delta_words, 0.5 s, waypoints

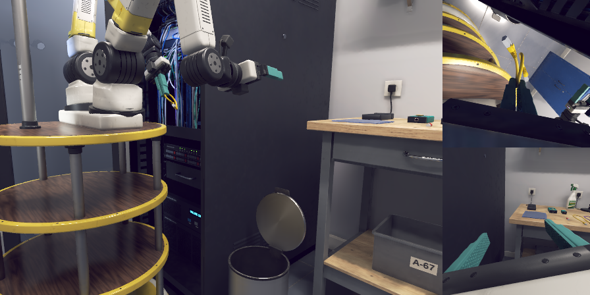R 115 -53 883, 61 7 79, 77 -28 -57, 110. L -225 -26 1181, 33 78 -54, 74 -56 -36, 5. Camera 988, 0 16 99, 100 -1 0

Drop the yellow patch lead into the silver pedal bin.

R right 0 tipaway 0 L right 48 down 19 near 104 tipaway 7 cw 6 close 5
